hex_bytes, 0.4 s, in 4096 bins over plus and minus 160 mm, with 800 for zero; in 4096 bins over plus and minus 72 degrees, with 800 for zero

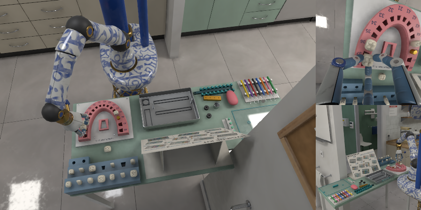R -360 940 417, 10 97 20, 98 -7 -17, 25, tips 0 -21 146, 18 10 146, -18 10 146. Base. Camera 1030, 0 87 50, 100 0 0

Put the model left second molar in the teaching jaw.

7EC7F187F800800800ECB8008117FA7F97E97F87F27F3802800800800
